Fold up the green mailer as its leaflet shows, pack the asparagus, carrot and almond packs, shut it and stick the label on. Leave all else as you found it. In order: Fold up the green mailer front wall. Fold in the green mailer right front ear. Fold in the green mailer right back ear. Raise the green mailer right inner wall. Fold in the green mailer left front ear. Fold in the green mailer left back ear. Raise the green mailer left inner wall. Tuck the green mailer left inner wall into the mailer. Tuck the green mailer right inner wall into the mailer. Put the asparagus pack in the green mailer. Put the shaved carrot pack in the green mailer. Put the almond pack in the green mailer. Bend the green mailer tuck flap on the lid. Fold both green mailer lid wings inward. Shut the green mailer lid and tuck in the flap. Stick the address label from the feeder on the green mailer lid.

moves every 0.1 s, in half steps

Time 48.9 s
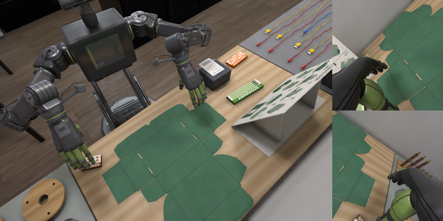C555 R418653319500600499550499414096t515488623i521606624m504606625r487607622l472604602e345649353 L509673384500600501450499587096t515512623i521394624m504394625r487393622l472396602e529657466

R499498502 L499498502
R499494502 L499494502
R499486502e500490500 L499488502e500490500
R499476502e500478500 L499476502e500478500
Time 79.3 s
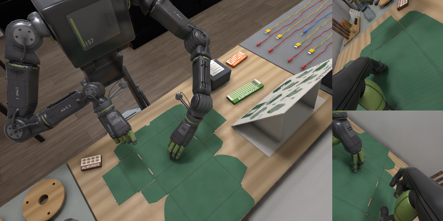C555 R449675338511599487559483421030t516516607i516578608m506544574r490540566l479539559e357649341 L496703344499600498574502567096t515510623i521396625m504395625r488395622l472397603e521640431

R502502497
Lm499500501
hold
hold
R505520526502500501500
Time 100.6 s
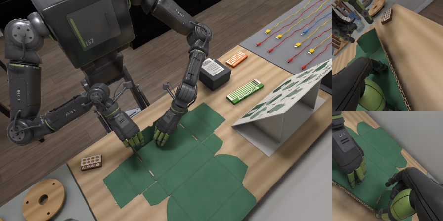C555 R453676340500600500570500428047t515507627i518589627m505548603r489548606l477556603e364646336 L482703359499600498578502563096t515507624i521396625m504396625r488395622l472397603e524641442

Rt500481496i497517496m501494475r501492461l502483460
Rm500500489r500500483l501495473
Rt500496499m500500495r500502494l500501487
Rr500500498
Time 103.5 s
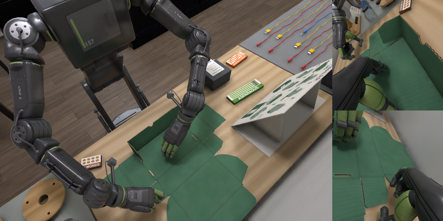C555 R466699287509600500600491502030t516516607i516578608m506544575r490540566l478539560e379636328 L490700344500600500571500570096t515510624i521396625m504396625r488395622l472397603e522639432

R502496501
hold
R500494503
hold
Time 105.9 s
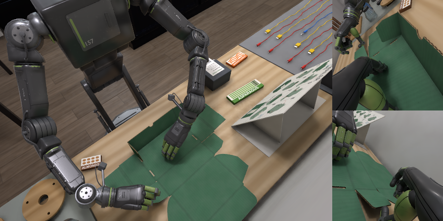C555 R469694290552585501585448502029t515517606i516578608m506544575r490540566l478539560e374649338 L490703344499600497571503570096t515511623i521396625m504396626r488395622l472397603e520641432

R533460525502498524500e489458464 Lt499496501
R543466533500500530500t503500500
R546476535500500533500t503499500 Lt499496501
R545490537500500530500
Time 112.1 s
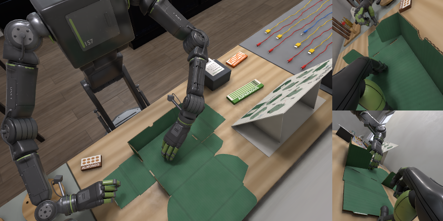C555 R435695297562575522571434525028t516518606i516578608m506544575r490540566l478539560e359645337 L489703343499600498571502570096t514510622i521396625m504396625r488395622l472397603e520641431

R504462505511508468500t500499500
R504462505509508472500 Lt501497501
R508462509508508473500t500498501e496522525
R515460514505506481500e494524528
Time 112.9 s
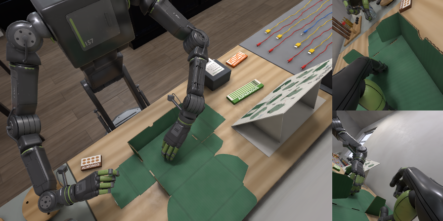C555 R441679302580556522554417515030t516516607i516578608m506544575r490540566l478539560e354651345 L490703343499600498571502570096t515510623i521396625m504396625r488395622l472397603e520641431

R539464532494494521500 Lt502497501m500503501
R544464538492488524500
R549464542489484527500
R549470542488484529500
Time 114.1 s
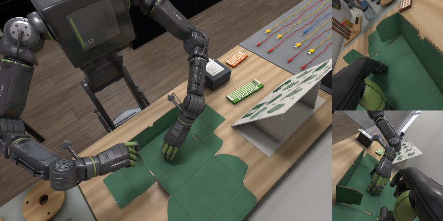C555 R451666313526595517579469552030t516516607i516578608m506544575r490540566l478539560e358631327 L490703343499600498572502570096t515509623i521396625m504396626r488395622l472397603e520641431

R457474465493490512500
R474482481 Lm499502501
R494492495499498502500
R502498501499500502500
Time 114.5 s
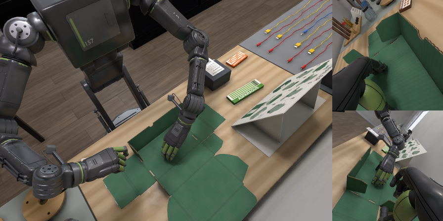C555 R445663308520597515579475557030t516516607i516578608m506544575r490540566l478539560e357627325 L490703343499600498572502570096t515509623i521396625m504396625r488395622l472397603e520641431

hold
Lm499502501
Lt502497501
hold
hold
Lt503497501
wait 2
R486522489498504503500 Lm499501501
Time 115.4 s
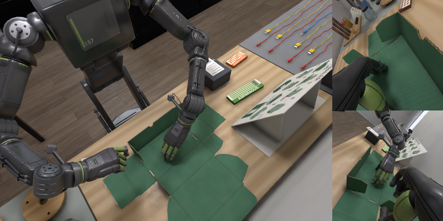C555 R445663308520597514579476557030t516516607i516578608m506544575r490540566l478539560e357627325 L490703343499600498572502570096t515509623i521396625m504396625r488395622l472397603e520641431

R471546475495508506500
R461562465494510508500e480502507 Lt503498500
R459570464494512511500
R464576468494512511500
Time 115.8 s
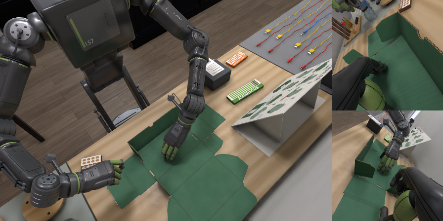C555 R437676301515598509584483551030t516516607i516578608m506544575r490540566l478539560e354628327 L490703343500600498572502570096t515509623i521396625m504396625r488395622l472397603e520641431

R474582475493510510500
R484586485493510510500
R493586492494508511500
R500576497496506509500
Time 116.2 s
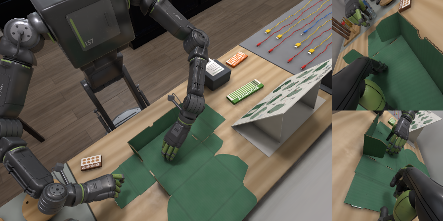C555 R432695296508600505589491545030t516516607i516578608m506544575r490540566l478539560e356634329 L490703343500600498572502570096t515509623i521396625m504395625r488395622l472397603e520641431

R500560500495506506500
R502542501
R502526504
R500512503
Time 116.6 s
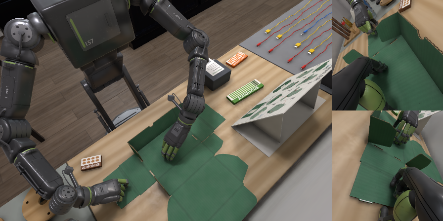C555 R433705296505600503590494543030t516516607i516578608m506544575r490540566l478539560e359637331 L490703343499600498572502570096t515509623i521396625m504396625r488395622l472397603e520641431

hold
hold
hold
Rt499500500
hold
Ri500499500
hold
Rt499499500
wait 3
Lt504497501
hold
R503502502 Lm500502502
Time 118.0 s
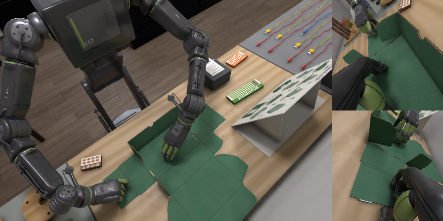C555 R433705296505600502590495543030t516516607i516577607m506544575r490540566l478539560e359637331 L490703343500600498572502570096t515509623i521396625m504395625r488395622l472397603e520641431

R510502507
R513500512i500501500
R512500511
R505500506502500497500 Lm499502501
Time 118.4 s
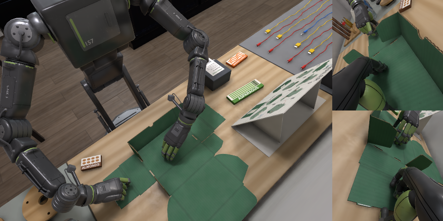C555 R434705297505600502590495543031t515515607i516578607m506544575r490540566l478539560e359638331 L490703343499600498572502570096t516509623i521396625m504396626r488395622l472397603e520641431

R504496505508500486500
R502492504515500474500t501501499e497510508 Lt503497501
R502490504517500468500t501502499e500512510
R500488503517500465500 Lt503497501m499501501
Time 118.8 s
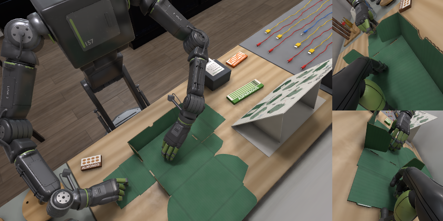C555 R434704297520597510588477542032t515515607i516578607m506544575r490540566l478539560e359639332 L490703343499600498572502570096t515509623i521396625m504396625r488395622l472397603e520641431

R500486503517504465500
R503484502517508465500t501502499
R503480502515510464500
R503480502513510467500
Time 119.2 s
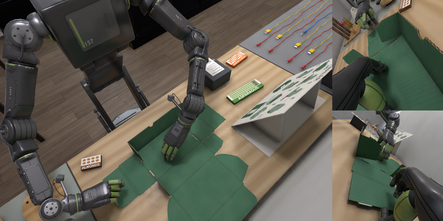C555 R434700297545587519581451533031t516515607i516578607m506544575r490540566l478539560e359643335 L490703343499600498572502570096t515510623i521396625m504396625r488395622l472397603e520641431

R505486504509506479500t501503499
Lm499500501
hold
hold
hold
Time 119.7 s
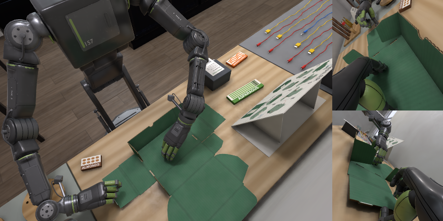C555 R434699296553582520577443529030t516516607i516578607m506544575r490540566l478539560e359645336 L490703343499600498572502570096t515509623i521396625m504396625r488395622l472397603e520641431

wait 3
Lm499500501
hold
Lt502497501m498499501
hold
Rt502501500
Lm499499501
Lt503497501
R510494507502500494500
R508486506506504482500
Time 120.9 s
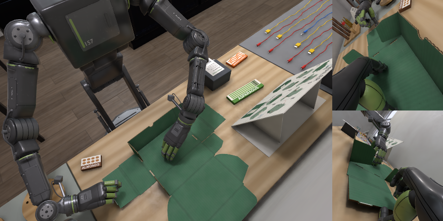C555 R434698296555581521576441529031t516515607i516578607m506544575r490540566l478539560e360645336 L490703343499600498572502570096t515509623i521396625m504396625r488395622l472397603e520641431

R505476506512508471500t501502499
R508466509513508467500
R504460505511510468500t499500500 Lt503498500m499499501
R505456506510508470500t499499500
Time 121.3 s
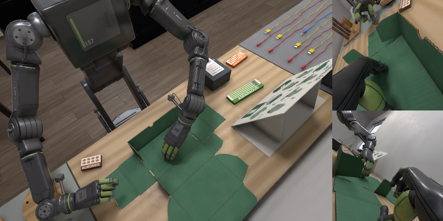C555 R436690298574564523561423518029t517517607i516578607m506544575r490540566l478539560e360648340 L490703343500600498572502570096t515508623i521396625m504395625r488395622l472397603e520641431

R509456512508508473500
R515458514505506481500
R518460516503502490500
R523462520500500500500 Lm499500501
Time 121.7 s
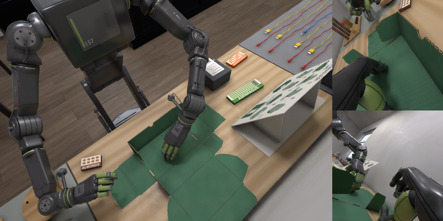C555 R439681301581554522552416514029t516517607i516578607m506544575r490540566l478539560e357651344 L490703343500600498572502570096t515508623i521396625m504395625r488395622l472397603e520641431

R527464523497498508500
R534466528496496515500
R539464532494492521500 Lm499500501
R544464538491488526500
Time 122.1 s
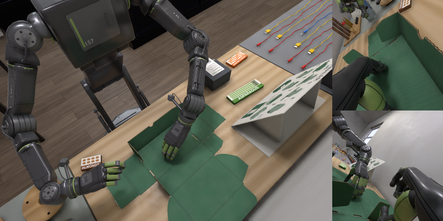C555 R447674307573565523562424520029t516517607i516578607m506544575r490540566l478539560e352649344 L490703343499600498572502570096t515509623i521396625m504395625r488395622l472397603e520641431

R549464542489484527500
R549470542489484527500
R547478541489484527500
R547484541488484529500
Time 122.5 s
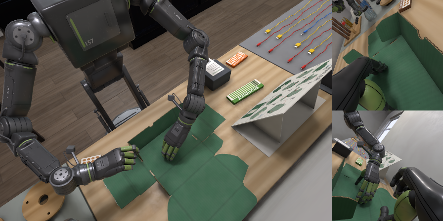C555 R457669316554581525573441534029t516517607i516578607m506544575r490540566l478539560e354643337 L490703343499600498572502570096t515509623i521396625m504395625r488395622l472397603e520641431

R541488536487484528500
R514490515485486526500
R483490490485486526500
R456484469485486526500 Lm498500501
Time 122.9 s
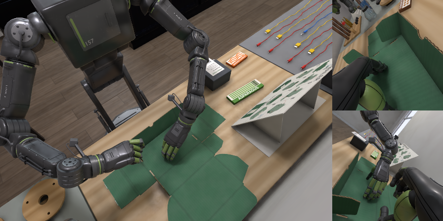C555 R457668317533592520579461548029t516517607i516578607m506544575r490540566l478539560e359637330 L490703343499600498572502570096t516509623i521396625m504395625r488395622l472397603e520641431

R443478457485486524500
R444474458488488519500 Lt502497501
R457476467493492512500
R476484482495496506500
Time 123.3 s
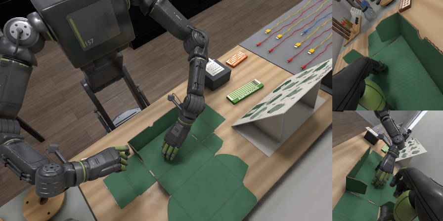C555 R445663308520597514579475556029t516517607i516578607m506544575r490540566l478539560e357629326 L490703343499600498572502570096t515509623i521396625m504396625r488395622l472397603e520641431

hold
hold
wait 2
Lm499500500
hold
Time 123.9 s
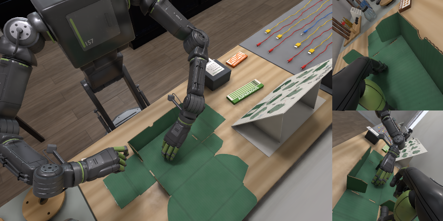C555 R445663308520597514579476556029t516517607i516578607m506544575r490540566l478539560e357628326 L490703343499600498572502570096t515509623i521396625m504395625r488395622l472397603e520641431

hold
hold
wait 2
R498502499 Lm499501502
R486522489498504503500e490496500
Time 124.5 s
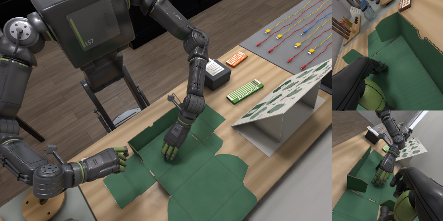C555 R445664308520597514579476556029t516517607i516578607m506544575r490540566l478539560e357628326 L490703343500600498572501570096t515509623i521396625m504395625r488395622l472397603e520641431

R473544477498508506500
R463558467496510509500
R461566463493510510500
R465574466493510510500
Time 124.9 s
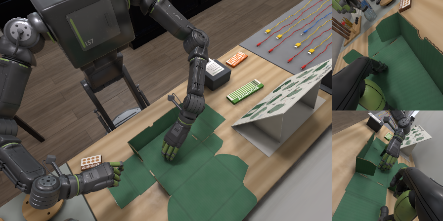C555 R436677300514599509585484551029t516517607i516578607m506544575r490540566l478539560e354629327 L490703343499600498572502570096t515509623i521396625m504396625r488395622l472397603e520641431

R474582475493510510500
R485586486493510510500
R493586492494510511500
R498576496496508509500
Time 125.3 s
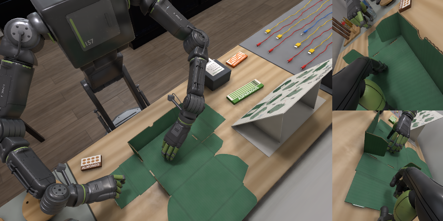C555 R433697296507600504589492545029t516517607i516578607m506544575r490540566l478539560e356634330 L490703343499600498572502570096t515509623i521396625m504396625r488395622l472397603e520641431

R500560500495506506500 Lm500500501
R502542501
R503528502
R508512509e506500499
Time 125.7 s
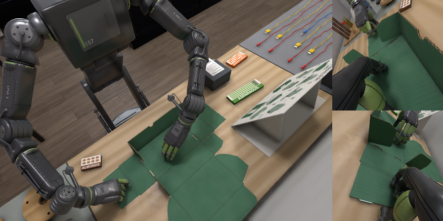C555 R433705296505600503590494543029t516517607i516578607m506544575r490540566l478539560e359638331 L490703343499600498572502570096t515509623i521396625m504396625r488395622l472397603e520641431

R513502512
R510500510t500499500
R507500508501500498500
R505498506508500486500
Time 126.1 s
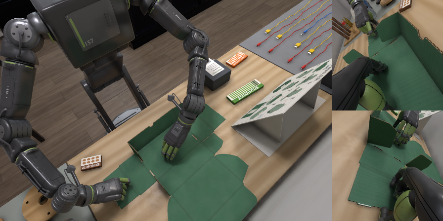C555 R434705297506600503590493543031t516515607i516578607m506544575r490540566l478539560e359638331 L490703343500600498572502570096t515509623i521396625m504396625r488395622l472397603e520641431

R504494505513500472500 Lt502497500m499500501
R502490504517500468500t500501500
R502490504517500465500
R503488502517504465500
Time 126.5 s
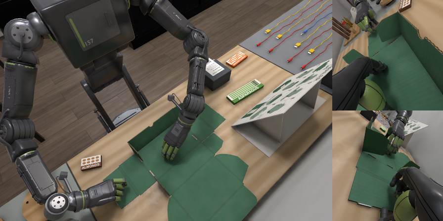C555 R434703297530594514585467540032t516514607i516578607m506544575r490540566l478539560e359641333 L490703343500600498572502570096t515509622i521396625m504395625r488395622l472397603e520641431

R503484502517508465500t500502499
R502482501515510464500t500503499
R502482501514510465500 Lm499501502
R503480502514510468500t500503499
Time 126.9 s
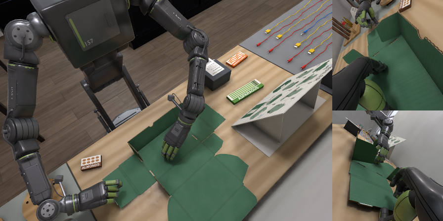C555 R434699296553582520577443530031t516515607i516578607m506544575r490540566l478539560e360645337 L490703343499600498572502570096t515509622i521396625m504395625r488395622l472397603e520641431

R508478503513508470500t500503499
R508476506510506470500t500503499
R510474507509506472500
R511472508509508474500
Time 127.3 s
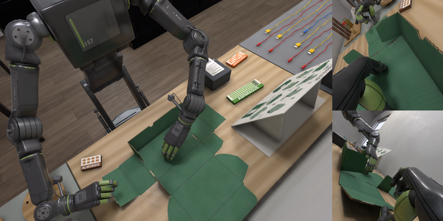C555 R434693296569568522565427521029t516517606i516578607m506544575r490540566l478539560e361648339 L490703343499600497572502570096t516509622i521396625m504396626r488395622l472397603e520641431

R513472510508508476500 Lm499500501
R511472508507506478500t500499500
R507472508505504481500
R508472509504504485500e487506510 Lt502498501
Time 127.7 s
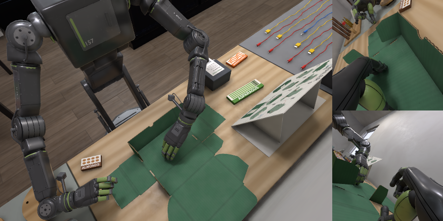C555 R437687298580556522554417515029t516517607i516578607m506544575r490540566l478539560e361651342 L490703343499600498572502570096t516509622i521396625m504395626r488395622l472397603e520641431

R510476510503504490500t500499500
R507486508 Lm499501500
hold
Rt500499500
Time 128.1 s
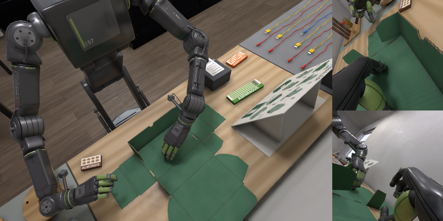C555 R438685299582553522551415513030t516517607i516578607m506544575r490540566l478539560e358651344 L490703343499600498572502570096t515509623i521396625m504396625r488395622l472397603e520641431

hold
hold
hold
hold
Lm500500502
hold
hold
hold
hold
hold
hold
hold
hold
hold
Lm499500501
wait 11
Lm499499500
hold
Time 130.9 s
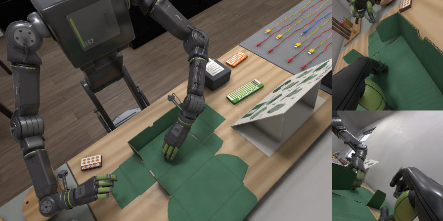C555 R438685299582553522551415513030t516516607i516578607m506544575r490540566l478539560e359651344 L490703343499600498572502570096t516509623i521396625m504396625r488395622l472397603e520641431

hold
Lt503498501
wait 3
Lm499499501
hold
Lm499499502
hold
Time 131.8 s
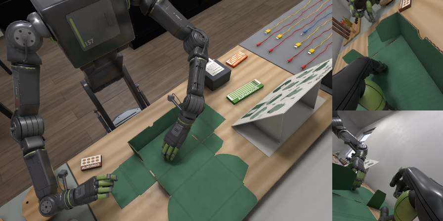C555 R438685299582553522551415513030t516516607i516578607m506544575r490540566l478539560e358651344 L490703343500600498572501570096t516509623i521396625m504396625r488395622l472397603e520641431

hold
hold
hold
Lt503498500
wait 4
Lm499500500
hold
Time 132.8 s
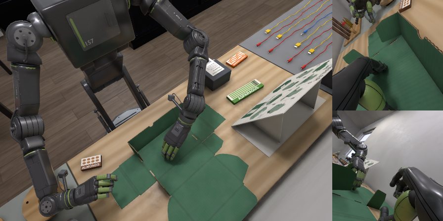C555 R438685299582553522551415513030t516516607i516578607m506544575r490540566l478539560e359651344 L490703343499600498572502570096t516509623i521396625m504395626r488395622l472397603e520641431

hold
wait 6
Lm499500502
hold
R497498500498498506500
